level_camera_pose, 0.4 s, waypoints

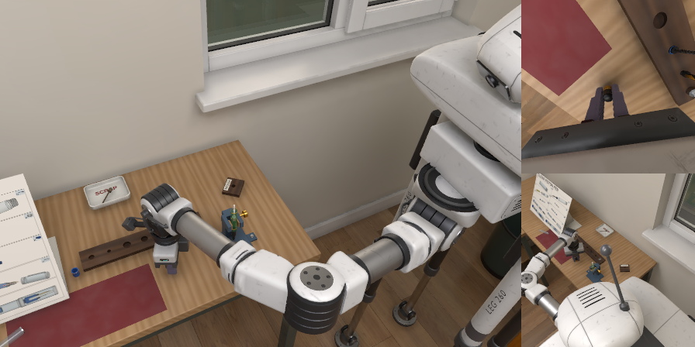R -163 906 590, 1 100 0, -2 0 100, 15. Base. Camera 931, 4 71 71, 100 -5 0
R459726398501600500498500600015 B500500500

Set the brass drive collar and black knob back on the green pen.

R466710402501600500463500593000
